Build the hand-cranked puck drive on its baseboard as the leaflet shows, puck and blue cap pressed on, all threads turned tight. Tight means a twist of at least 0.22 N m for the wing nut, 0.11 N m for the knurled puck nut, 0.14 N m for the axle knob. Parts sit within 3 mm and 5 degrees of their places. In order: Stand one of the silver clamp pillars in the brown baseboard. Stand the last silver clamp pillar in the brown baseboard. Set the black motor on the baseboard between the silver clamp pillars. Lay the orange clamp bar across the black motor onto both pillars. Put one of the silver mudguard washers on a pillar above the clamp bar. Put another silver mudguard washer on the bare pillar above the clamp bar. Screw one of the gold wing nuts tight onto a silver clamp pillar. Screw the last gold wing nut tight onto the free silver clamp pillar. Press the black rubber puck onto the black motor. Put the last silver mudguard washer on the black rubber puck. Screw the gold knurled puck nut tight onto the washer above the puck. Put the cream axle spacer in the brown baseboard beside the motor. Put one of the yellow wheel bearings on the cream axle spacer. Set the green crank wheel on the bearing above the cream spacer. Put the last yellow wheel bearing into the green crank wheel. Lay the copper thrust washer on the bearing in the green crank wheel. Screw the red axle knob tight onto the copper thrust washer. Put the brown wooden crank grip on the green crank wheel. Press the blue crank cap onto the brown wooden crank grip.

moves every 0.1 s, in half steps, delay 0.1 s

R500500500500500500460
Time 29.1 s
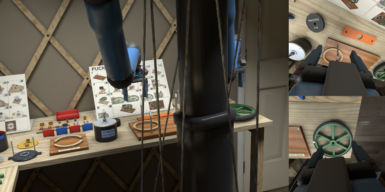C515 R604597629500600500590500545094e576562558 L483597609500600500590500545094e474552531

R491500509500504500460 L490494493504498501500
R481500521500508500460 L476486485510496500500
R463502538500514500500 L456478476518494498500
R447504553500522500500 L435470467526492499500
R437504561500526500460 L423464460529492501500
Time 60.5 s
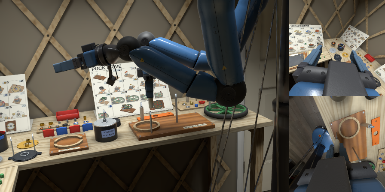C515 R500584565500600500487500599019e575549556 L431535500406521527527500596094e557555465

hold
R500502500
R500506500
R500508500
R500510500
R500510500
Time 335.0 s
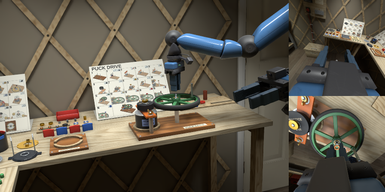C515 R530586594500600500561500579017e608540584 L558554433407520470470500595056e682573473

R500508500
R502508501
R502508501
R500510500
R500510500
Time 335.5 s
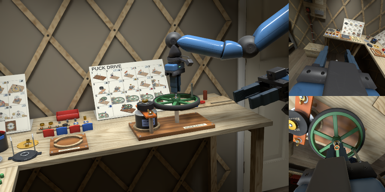C515 R530588594500600500561500579017e608540584 L558554433407520470470500595056e682573473

R500510500
R500510500
R500510500
R500510500
R500510500
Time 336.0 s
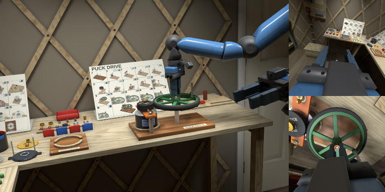C515 R530591594500600500561500579017e609540584 L558554433407520470470500595056e682573473

R501508498
R501508498
R500508500
hold
hold
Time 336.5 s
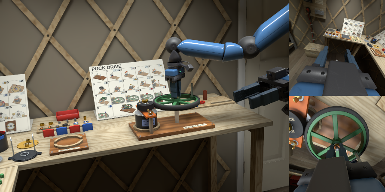C515 R530594594500600500561500579017e609541584 L558554433407520470470500595056e682573473

R500500500500500500513
hold
hold
hold
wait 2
R500478500499500502521
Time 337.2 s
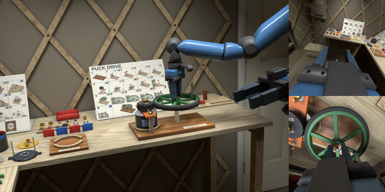C515 R530594594500600500561500579030e609541583 L558554433407520470470500595056e682573473

R502458501
R506448509
R514450522
R525470547
R538496571
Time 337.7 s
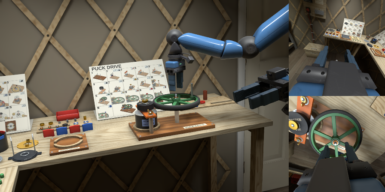C515 R532583597499600500561501580051e610542586 L558554433407520470470500595056e682573473

R547520582
R549532586
R547540585
R547542582501500498500
R545546581
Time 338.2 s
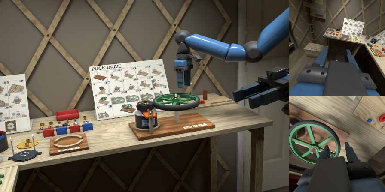C515 R544590620499600499561501579051e619549596 L558554433407520470470500595056e682573473

R545548581
R545550581
R544550580
R544548580
R545548578
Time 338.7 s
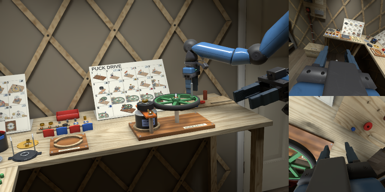C515 R557604642500600500561500580051e627552605 L558554433407520470470500595056e682573473

R545550578
R544550580
R542546576
R539540569
R527530551
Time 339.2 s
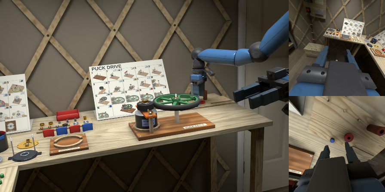C515 R569617664500600500561500579051e631549615 L558554433407520470470500595056e682573473

R517520532
R508510516
R505506506
hold
hold
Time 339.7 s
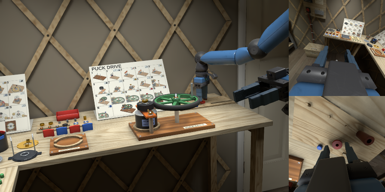C515 R573622670500600500561500579051e631548618 L558554433407520470470500595056e682573473

hold
R500502500
R500504500
R499506502
R499506502
R499506502
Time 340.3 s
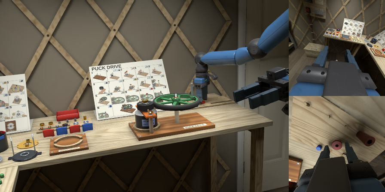C515 R572623671500600500561500579051e631547618 L558554433407520470470500595056e682573473

R500508500
R500508500
R500510500
R500508500
R501510498
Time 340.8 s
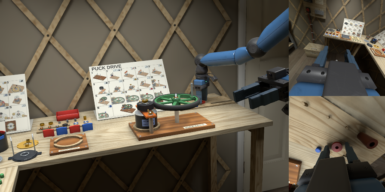C515 R572625671500600500561500579051e630546619 L558554433407520470470500595056e682573473

R500508500
hold
hold
hold
R501498498500500500460
R501498498500500500460
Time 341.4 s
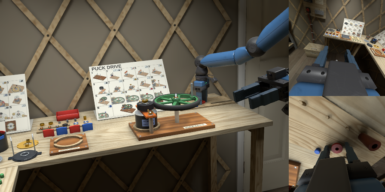C515 R572627671500600500561500579051e630546619 L558554433407520470470500595056e682573473

R500500500500500500460
hold
R500500500500500500460
hold
hold
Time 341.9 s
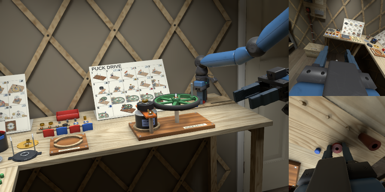C515 R572627671500600500561500579034e630545619 L558554433407520470470500595056e682573473

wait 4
R500478500
R500452497
R492428484500494500500
R483414468500488500500
R473416449498480499500
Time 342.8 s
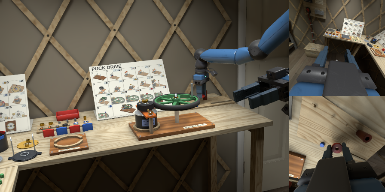C515 R570612667499600500557500582034e632550615 L558554433407520470470500595056e682573473

R464426433498474499500
R456440420498470499500
R453452415500466500500
R450460411500464500500
R450468408498464499500
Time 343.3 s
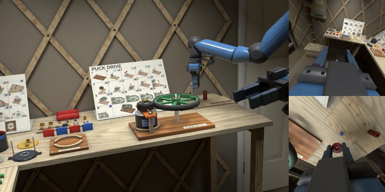C515 R559596646500600500531500595034e627551606 L558554433407520470470500595056e682573473

R448474407498464499500
R448478407500464500500
R448480407499464502500
R447480406499464502500
R447480406500464500500
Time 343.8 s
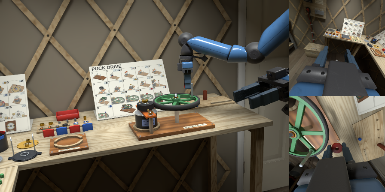C515 R544590620500600500496500600034e618548595 L558554433407520470470500595056e682573473

R448482407500464500500
R452482409500464500500
R456482417500466500500
R465486439499476502500
R478492462499486502500
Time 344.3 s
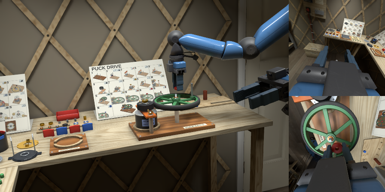C515 R532586598500600500467500594034e610542586 L558554433407520470470500595056e682573473

R489496480499492502500
R494496491500496500500
R498498496
hold
hold
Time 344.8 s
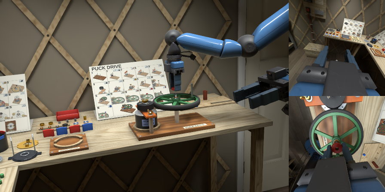C515 R530585594500600500462500593034e608539584 L558554433407520470470500595056e682573473

R501502498
R503504500
R503508500
R502508501
R500508500
R500508500
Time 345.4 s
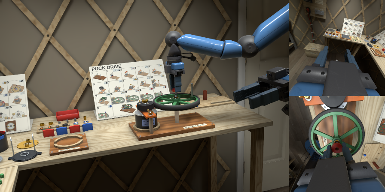C515 R530587594500600500462500593034e608540584 L558554433407520470470500595056e682573473

R501508498499498502500
R501508498
R500508500500500500500
R500508500
R500508500
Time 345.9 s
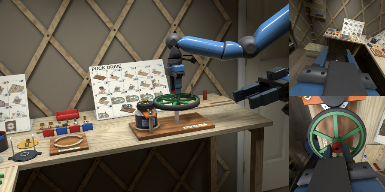C515 R530589594500600500462500592034e609540584 L558554433407520470470500595056e682573473

R500508500
R500506500
R501504498
hold
hold
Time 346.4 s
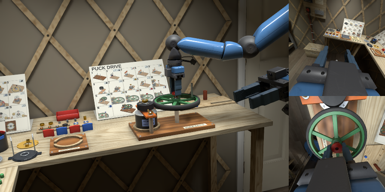C515 R530591594500600500462500592034e609540584 L558554433407520470470500595056e682573473

R501504498500546500500
R501504498500592500500
R501504498500608500500
R500504500500610500500
R500504500500610500500
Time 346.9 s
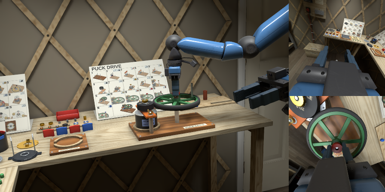C515 R530591594500600500535500594034e609540584 L558554433407520470470500595056e682573473

R500504500500602500500
R500504500500564500500
hold
R500504500500504500500
hold
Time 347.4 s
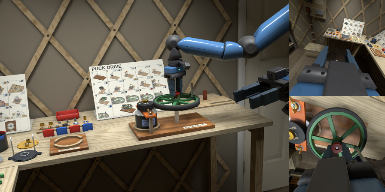C515 R530591594500600500575500567034e609540584 L558554433407520470470500595056e682573473

R501504498500502500510
R509508491500500500505
R516510484500500500500
R513512495
R507512515
R486498530
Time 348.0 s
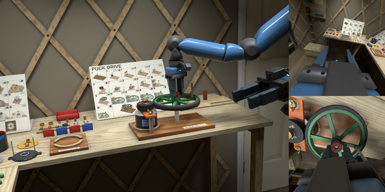C515 R531593594500600500575500566039e610542584 L557554433407520470470500595056e682574473

R475496536
R472498522
R480498498
R500498476
R522496466
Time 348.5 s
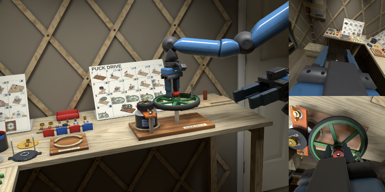C515 R526592597500600500575500566039e606536585 L557554433407520470470501595056e682573473

R531498456
R532498459
R528498481
R520500507
R500502524
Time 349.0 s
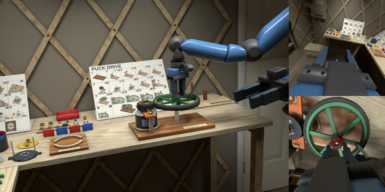C515 R534592590499600500575500566039e613545582 L558554432407520470470500595056e682573473

R480500535
R470500542
R469498540
R473498520
R482498494
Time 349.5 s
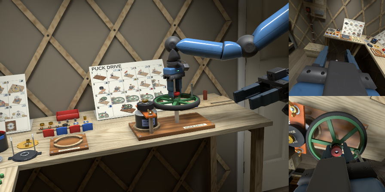C515 R527592598500600500575500566039e606536586 L557554433407520470470500595056e682573473

R501498474
R522498466
R530498458
R532500459
R527500482
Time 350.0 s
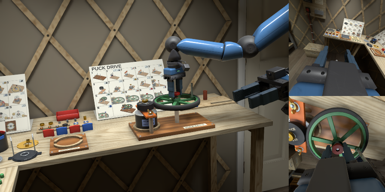C515 R531592592500600501575500566040e611543582 L558554433407520470470500595056e682573473

R519500504
R500500524
R480500535
R470500542
R471500541
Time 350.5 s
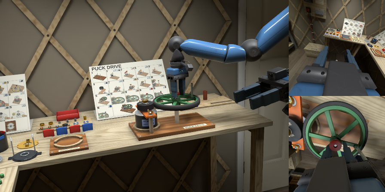C515 R531592594500600500575500567039e609541584 L558554432407520470470500595056e682573473

R474498519
R482498494
R500498476
R520498465
R530498458
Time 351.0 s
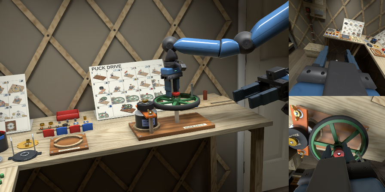C515 R527592596500600500575500566039e607539584 L557554434407520470470500595056e682573473

R532498462
R527498480
R521500505
R501500526
R479500537
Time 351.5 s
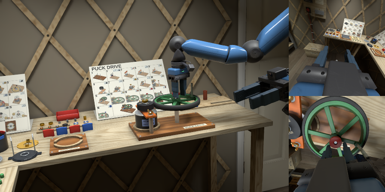C515 R534592591499600500575500566039e612545582 L558554432407520470470500595056e682573473

R470500542
R471498541
R474498519
R481498496
R500498476
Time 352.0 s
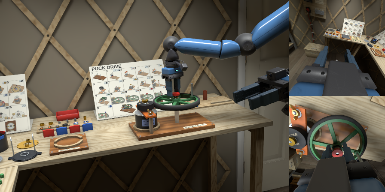C515 R526592598500600500575500566039e605535585 L557554433407520470470500595056e682573473

R522498466
R532498459
R532498459
R528500481
R519500504
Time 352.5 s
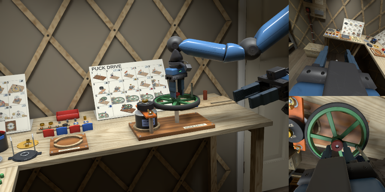C515 R532592590499600501575500566039e612545581 L558554433407520470470500595056e682573473

R500500524
R480500535
R470500542
R471500541
R473500520
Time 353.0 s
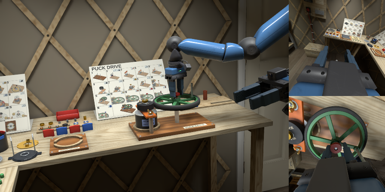C515 R529592596500600500575501567040e607538585 L558554432407520470470500595056e682573473

R481498496
R501498474
R521498463
R530498458
R531498460
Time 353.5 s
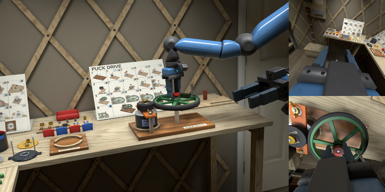C515 R529592594500600500575500566040e609541583 L557554433407520470470500595056e682573473

R527500480
R521500505
R501500526
R480500535
R470500542
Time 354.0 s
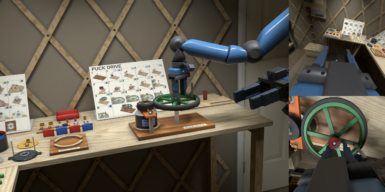C515 R532592592499600500575500567040e611543583 L558554432407520470470500595056e682573473

R471500541
R474498519
R481498496
R500498476
R522498466
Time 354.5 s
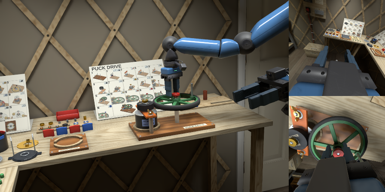C515 R526592597500600500575500566040e606536585 L557554433407520470470500595056e682573473

R532498459
R530498458
R518500471
hold
hold
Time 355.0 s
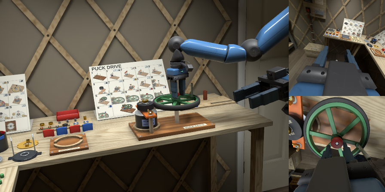C515 R532592589500600501575500566039e611544581 L558554433407520470470500595056e682573473

hold
R507500507
R513500516
R500500527
R481498533
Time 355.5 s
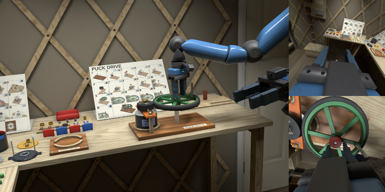C515 R534592591500600500575500566039e612545582 L558554433407520470470500595056e682573473

R471498541
R469498540
R473498520
R481498496
R501498474
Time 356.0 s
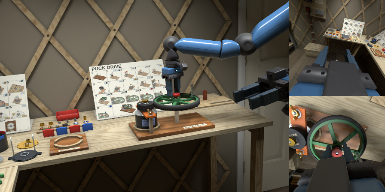C515 R526592598500600500575500566039e605535586 L557554433407520470470500595056e682573473

R521498463
R530500458
R531500460
R528500481
R522500503
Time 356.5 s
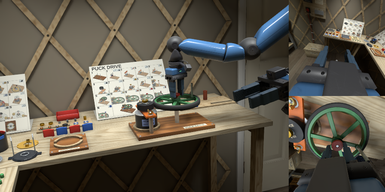C515 R532592590499600500575500566039e612545581 L558554433407520470470500595056e682573473

R500500524
R480500535
R469500544
R468500541
R482500519
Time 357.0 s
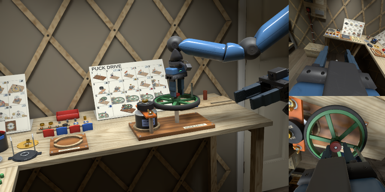C515 R529592596500600500575501567039e607539585 L558554432407520470470500595056e682573473

R497500493
R509500480
R515496479
R512498486
hold
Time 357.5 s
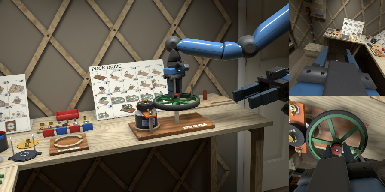C515 R530592595500600500575500566039e609540584 L558554433407520470470500595056e682573473

hold
hold
hold
hold
R500498500500500500461
